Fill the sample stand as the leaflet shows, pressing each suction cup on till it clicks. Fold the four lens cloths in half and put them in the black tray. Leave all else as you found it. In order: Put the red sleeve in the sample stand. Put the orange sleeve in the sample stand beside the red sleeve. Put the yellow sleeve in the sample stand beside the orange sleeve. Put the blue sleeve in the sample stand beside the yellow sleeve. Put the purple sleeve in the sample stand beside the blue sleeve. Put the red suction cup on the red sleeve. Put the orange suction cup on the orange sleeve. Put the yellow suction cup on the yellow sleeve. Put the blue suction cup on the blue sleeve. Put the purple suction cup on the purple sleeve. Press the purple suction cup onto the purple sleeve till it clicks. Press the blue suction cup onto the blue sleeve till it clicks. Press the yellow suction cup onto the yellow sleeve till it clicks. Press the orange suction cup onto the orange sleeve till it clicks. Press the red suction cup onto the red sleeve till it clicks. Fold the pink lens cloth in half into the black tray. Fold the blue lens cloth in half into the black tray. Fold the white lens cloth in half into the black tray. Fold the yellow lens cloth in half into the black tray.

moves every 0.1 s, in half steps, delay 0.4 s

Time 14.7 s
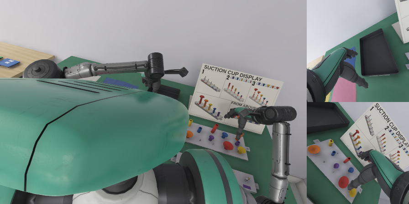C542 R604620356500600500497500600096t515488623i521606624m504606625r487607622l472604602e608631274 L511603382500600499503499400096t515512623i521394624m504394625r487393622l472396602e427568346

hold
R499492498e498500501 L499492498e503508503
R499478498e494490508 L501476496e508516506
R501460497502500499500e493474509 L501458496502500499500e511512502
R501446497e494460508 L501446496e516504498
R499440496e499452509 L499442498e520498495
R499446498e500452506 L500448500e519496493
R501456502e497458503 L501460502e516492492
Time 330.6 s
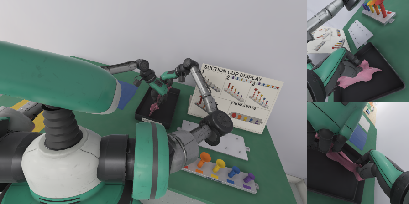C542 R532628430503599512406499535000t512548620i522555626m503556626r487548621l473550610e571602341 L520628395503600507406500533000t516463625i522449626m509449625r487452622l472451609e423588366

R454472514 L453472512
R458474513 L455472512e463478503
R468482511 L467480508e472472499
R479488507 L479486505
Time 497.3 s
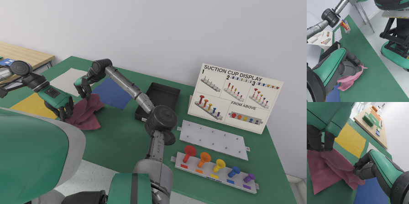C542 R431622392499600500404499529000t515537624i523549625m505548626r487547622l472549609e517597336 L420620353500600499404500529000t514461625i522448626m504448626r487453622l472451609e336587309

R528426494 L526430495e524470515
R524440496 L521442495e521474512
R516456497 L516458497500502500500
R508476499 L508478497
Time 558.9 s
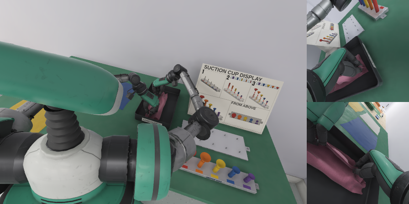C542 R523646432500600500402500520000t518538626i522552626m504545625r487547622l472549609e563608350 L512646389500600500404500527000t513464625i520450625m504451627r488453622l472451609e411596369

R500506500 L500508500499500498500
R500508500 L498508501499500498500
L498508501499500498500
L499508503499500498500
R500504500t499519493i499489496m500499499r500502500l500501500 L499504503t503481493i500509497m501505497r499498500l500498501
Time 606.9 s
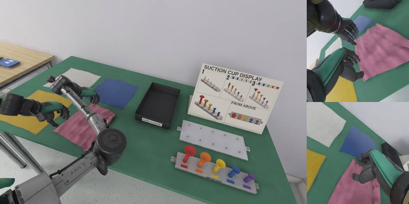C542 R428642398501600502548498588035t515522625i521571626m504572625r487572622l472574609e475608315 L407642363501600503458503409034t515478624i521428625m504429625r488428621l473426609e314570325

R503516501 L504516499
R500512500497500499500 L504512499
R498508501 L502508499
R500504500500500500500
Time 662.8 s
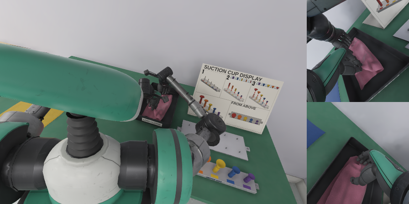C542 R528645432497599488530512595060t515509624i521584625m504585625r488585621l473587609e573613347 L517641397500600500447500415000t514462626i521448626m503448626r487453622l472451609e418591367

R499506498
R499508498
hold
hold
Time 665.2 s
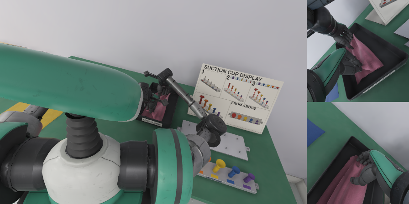C542 R528646432497599490530511595060t515509624i521584626m504585625r488585621l473587609e573614346 L514643393500600500455500410000t514461626i521448626m504447626r487453622l472451609e416591367

R501506497i500503500 L495502493
Ri500504500 L498502494500498500500
Ri500505501
R500506500m500500501 L500500500
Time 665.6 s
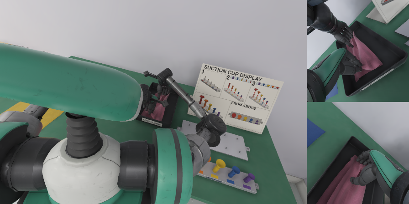C542 R528647432497599489530511595059t515509624i521582625m504584625r488585621l473587609e573614347 L513644392500600500459500409000t514461626i521448626m504447626r487452622l472451609e416591367

Ri500506501
hold
Ri500507500
hold
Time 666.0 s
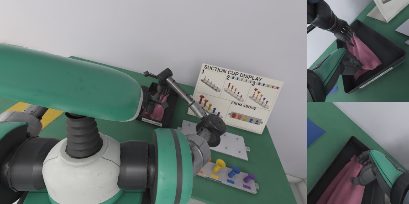C542 R528646432497599489530511595059t515509624i521582625m504584625r488585621l473587609e573614346 L512644391500600500460500408000t514461626i521448626m504446627r487453622l472451609e416591367

hold
Ri500508500
L501500502
Ri500509499m501500499 L502500506
Ri501509499 L505498509
L507498513500502500500
L507498514
Rm499500500 L505500515
L507498514
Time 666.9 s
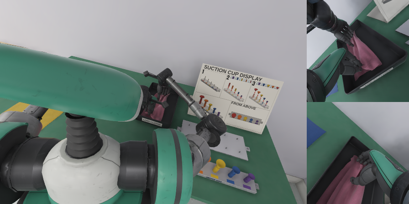C542 R528646432497599489530511595060t515509624i521583626m504584625r488585621l473587609e573614346 L512644391500600500460500408000t514461626i521448626m504446627r487453622l472451609e416591367

Ri500503500 L507498514500502500500
Ri500502500 L505500513
Ri500501501 L503500508
Ri500500501 L501500504
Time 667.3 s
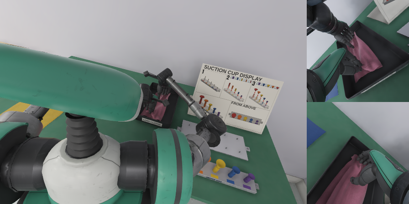C542 R528646432497599489530511595062t515509624i521587625m505584625r488585621l473587609e573614346 L514644394500600500459500409000t514461626i521448626m504447626r487453622l472451609e417591367

Ri500500501
Ri500499500
Ri500499500
Ri500498500
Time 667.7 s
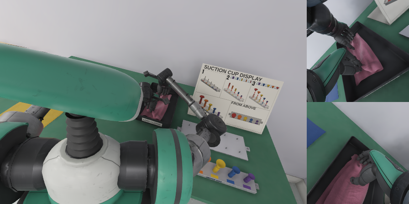C542 R528646432497599489530511595062t515509624i521588625m504584625r488585621l473587609e573614346 L514644396500600500459500409000t514461626i521448626m504447626r487453622l472451609e418592367

R500500500500500500500
Ri500498500
R502502499498500501500i500498500
R502496499i500498500
R502488499t500503500i500497500m500497500r500497500l500498500
R505482502502500499500t500505500i500492500m500492500r500491500l500492500
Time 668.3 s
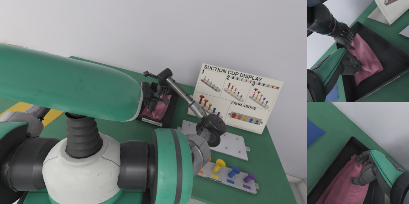C542 R528646432497599490530510595061t515509624i521586626m504584625r488585621l473587609e573614346 L515644396500600500459500409000t514461626i521448626m504447626r487453622l472451609e418592367

R510478505506500498500t500505500i500495500m500495500r500495500l500496500
R517476507508500497500t500505500i500495500m500496500r500495500l500496500
R522476509509500497500t500504500i500496500m500496500r500496500l500496500
R525476510509500497500t500504500i500496500
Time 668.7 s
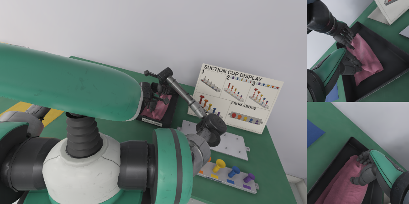C542 R529645432497599489530511595057t515510624i521583625m504583625r488584621l473585609e573613347 L515644396500600500459500409000t514461626i521448626m504447626r487453622l472451609e418592367

R522478509508500497500t500501500i500499500m500501500r500496500l500496500
R515482507506500498500t500505499i500497499m500499500r500495500l500495500
R510490505504500499500t500501500i500499500r499500500l500501500
Rt500503500i500498500m500499500r500502500l500502500
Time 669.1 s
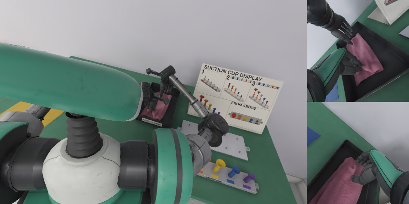C542 R532640434499600495530505595045t515516624i521576626m504576625r488576621l473578609e574612346 L515644396500600500459500409000t514461626i521448626m504447626r487453622l472451609e418591367

R502498499t500508499i500496500m500498500
Rt499500500i500501500m500500501
hold
hold
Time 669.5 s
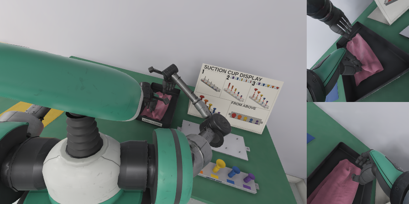C542 R535637436500600499530501595040t515519624i521574625m504575625r487573621l473575609e576611345 L515644396500600500459500409000t514461626i521448626m504447626r487453622l472451609e418591367

hold
Rt500499500
hold
hold
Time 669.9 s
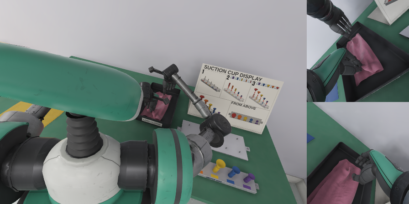C542 R536637435500600499530501595039t515521624i521574625m504575626r488575621l472576609e576611345 L515644396500600500459500409000t514461626i521448626m504447626r487453622l472451609e418592367

L501500502500502500500
L501500504500504500500
L505500509500508500500
L506500511500510500500
L507500513500512500500
L505500515499512498500
L507500514499514498500
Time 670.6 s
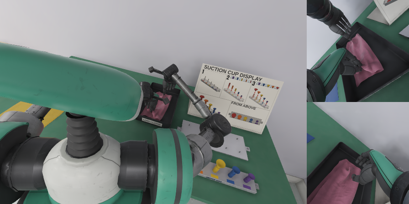C542 R536637435500600499530501595040t515519624i521574625m504575626r488575621l472576609e576611345 L515644397500600500457500410000t514461626i521448626m504447626r487453622l472451609e418592367

L507502514500514500500
L507502514500514500500
L507500514500512500500
L507500514502510499500
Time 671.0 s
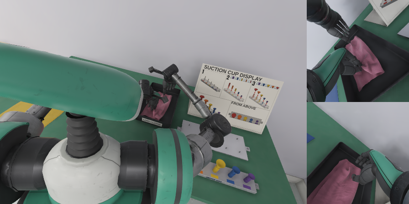C542 R536637435500600499530501595040t515519624i521574625m504575626r488575621l472576609e576611345 L516644400500600500449500414000t514461626i521448626m504447626r487453622l472451609e418592367

L507502514502510499500
L507502514500512500500
L505502515500512500500
L505502515499510498500
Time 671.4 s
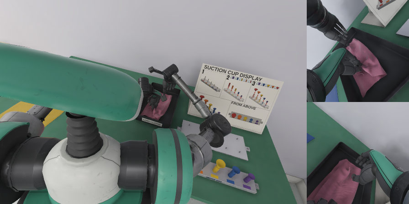C542 R536637435500600498530501595040t515519624i521574625m504575626r488575621l472576609e576611345 L518644403500600500441500419000t513461626i521448626m504447626r487453622l472451609e419594367

L507504513499508498500
L506502511500506500500
L504500505500506500500
hold
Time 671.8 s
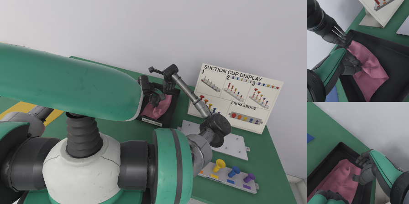C542 R536637435500600499530501595040t515519624i521574625m504575626r488575621l472576609e576611345 L519645406500600500435500424000t513461626i521448626m504447626r487453622l472451609e420595366

hold
hold
hold
hold
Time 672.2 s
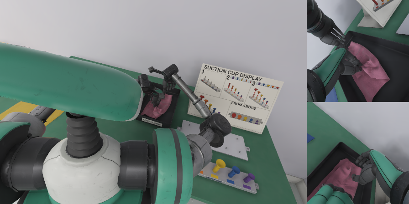C542 R536637435500600499530501595040t515519624i521574625m504575626r488575621l472576609e576611345 L521645408500600499431500427000t513461626i521448626m504447626r487453622l472451609e421596366

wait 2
R496500499t500501500m500499499r500497500l500497500
R492504501498500501500t501505500i500497500m500497499 L500500500502500499500
R484508502492500503500t500502500i500498500m500497500r500498500l500499500
R479510501489500504500t500503500m500499500l500499500 L500502500504500499500
R475510500489500504500t501508499i500496500m500498500 L500502500503500497500
R479512501491500503500t500501500i500499500m500499500 L497502499503500497500
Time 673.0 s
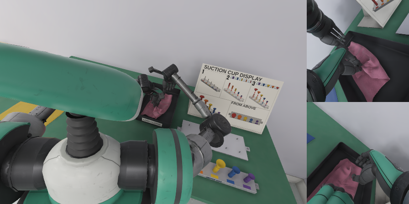C542 R535637435500600498530502595039t515520624i521574625m504574625r488573621l472575609e576611345 L520645408500600500431500427000t513461626i521448626m504447626r487453622l472451609e421596366

R484514502492500503500t500498500 L497500499503500497500
R492516501 L499500498504500499500
R496516499 L500502500504500499500
R499514498 L500502500503500497500
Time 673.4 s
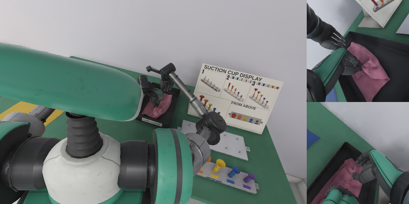C542 R531640435497600491530509595029t516526624i521570625m504571625r488572621l472574609e572612348 L521646408502600502431503427000t513461626i521448626m504447626r487453622l472451609e420596366

R500510500 Le494494500
R500506500 L499500498502500499500
hold
hold
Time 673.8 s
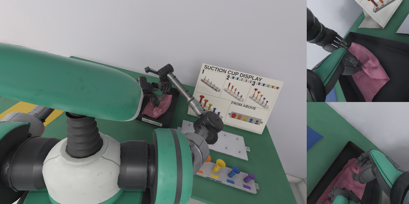C542 R529643436496599489530512595033t515523624i521571625m504571625r488572621l472573609e571613349 L520646408503600504431506427000t513461626i521448626m504448626r487453622l472451609e419597367

R500500500
hold
hold
R500500500
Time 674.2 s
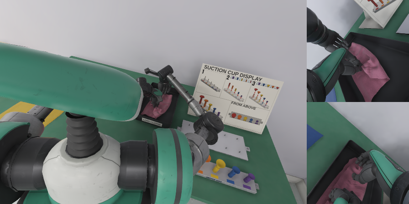C542 R529644436496599489530512595033t515523624i521571625m504571625r488572621l472573609e571613349 L520646408504600505431507427000t513461626i521448626m504448626r487453622l472451609e418596367

R499502498
R499506498
hold
R500506500
R500506500
R499506498
R499504498
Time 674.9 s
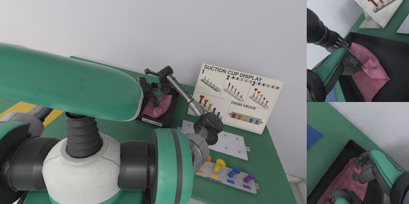C542 R529645435496599489530512595033t515523624i521571625m504571625r488572621l472573609e571614349 L520646408504600505432507427000t513461626i521448626m504448626r487453622l472451609e418596367

R501506497
R501506497
R499506498
Rm500501500
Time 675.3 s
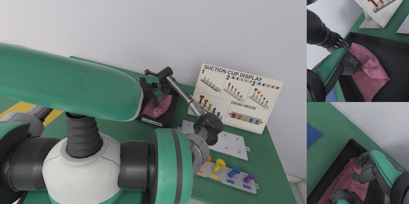C542 R529647435496599489530512595033t515523624i521571625m504571625r488572621l472573609e571614348 L520646408504600505432507427000t513461626i521448626m504448626r487453622l472451609e418596367

hold
hold
R499506498
L501502502
Rm500501501
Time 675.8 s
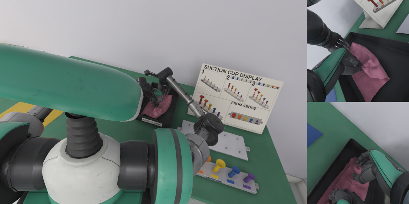C542 R529647435496599490530511595033t515523624i521571625m504571625r488572621l472573609e571614348 L520646408504600505432507427000t513461626i521448626m504448626r487453622l472451609e418596367

L500504500
Ri500501501
L500504500
hold
R500508500
Ri500501500 L499500498500498500500t503485495i499508497m500503498r500498500l500498500
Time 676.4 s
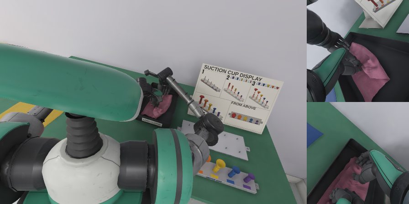C542 R529647435496599490530511595033t515523624i521571625m504571625r488572621l472573609e571614348 L520647408504600505431507427000t513461626i521448626m504447626r487453622l472451609e418596367

L499496496t502496498i500496500m500496499r500492500l499493501
R499506498 L496496495500498500500t502509499i500488500m500487500r500480502l499482501
Rm501502500 L495498493500496500500t502513499i500484500m500487500r500482500l500481500
L495500493t501514499i500489498m500489500l501488499
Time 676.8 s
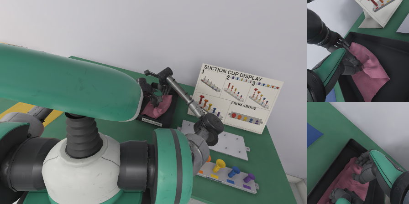C542 R529647435496599490530511595033t515523624i521571626m504571625r488572621l472573609e571614348 L520647408504600505432507427000t513461626i521448626m504447626r487453622l472451609e418596367

R500506500 L497500492500496500500i500493499r500495499l501494499
Ri500502500 L495500493t500503500m500498500
L497500491499496498500
Rm499501500 L495500493
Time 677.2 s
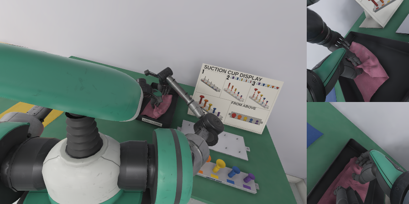C542 R529647435496599490530511595034t515523624i521571625m504571625r488572621l472573609e571614348 L520646407504600506433507426020t515470625i521436626m504435626r487434622l472432610e418596367

Rm499501501 L497502492500496500500t500499500
L497504492
L497504492500496500500
L497504492
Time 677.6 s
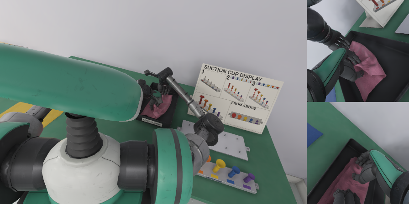C542 R529647435496599490530511595034t515523624i521571625m505572625r488572621l472573609e571614348 L519646405505600506435508424029t515475625i521432625m504432625r487431622l472429609e416596367

L497504491498496501500
Ri500502501 L497504492
L497504492500496500500
L497504492
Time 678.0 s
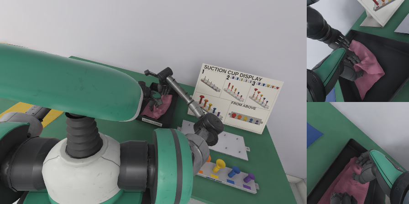C542 R529647435496599489530511595034t515523624i521571625m504571625r488572621l472573609e571614348 L518647403505600506437508422028t515475624i521432625m504432625r487431622l472429609e416596367

R499508498 L497506492500498500500t500501500
L497506492498496501500
R500506500 L497504491t500504501
L497504491500496500500
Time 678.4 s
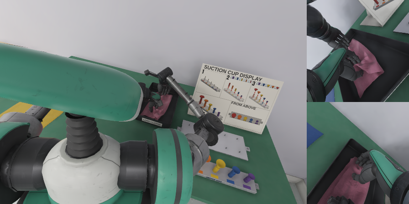C542 R529647435496599490530511595034t515523624i521571626m504572625r488572621l472573609e571614348 L517647402505600506439507421027t515473624i521432625m504432625r487431622l472429609e415596367

R500508500 L497504491t501506501
Ri501503500 L497504491500498500500
L497504491498496501500t501507501
R500506500 L497504492t501508502
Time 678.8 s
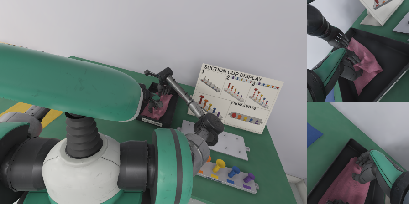C542 R529647435496599490530511595034t515523624i521571626m504571625r488572621l472573609e571614348 L517648400504600505441507420025t515471624i521432625m504431625r487431622l472429609e415596367

L500504494t501510502
R500506500
Ri500504501m500503501 Lt501512502
hold
